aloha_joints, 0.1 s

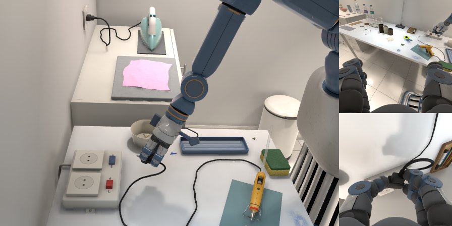R joints 76 37 2 99 24 -4 -83, 200 -713 125, 19 -44 -88, 91 -24 32, 24, tips 0 -23 115, 17 22 117, -17 25 118. L joints -9 35 -25 139 -80 -61 101, 390 43 281, 36 -85 -39, -89 -44 12, 115, tips 0 72 116, 15 -71 117, -15 -71 117. Torso joints 229. Camera 965 -756 753, -84 9 -54, 6 100 7
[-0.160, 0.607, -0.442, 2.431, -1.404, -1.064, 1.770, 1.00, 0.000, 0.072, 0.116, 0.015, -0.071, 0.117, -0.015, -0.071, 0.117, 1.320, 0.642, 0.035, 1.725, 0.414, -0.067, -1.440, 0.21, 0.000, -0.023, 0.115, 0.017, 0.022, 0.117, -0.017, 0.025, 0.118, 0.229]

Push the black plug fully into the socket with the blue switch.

[-0.160, 0.607, -0.442, 2.431, -1.404, -1.064, 1.770, 1.00, 0.000, 0.072, 0.116, 0.015, -0.071, 0.117, -0.015, -0.071, 0.117, 1.358, 0.644, 0.086, 1.726, 0.530, -0.169, -1.291, 0.08, 0.000, 0.000, 0.099, 0.015, 0.001, 0.105, -0.015, 0.001, 0.105, 0.229]
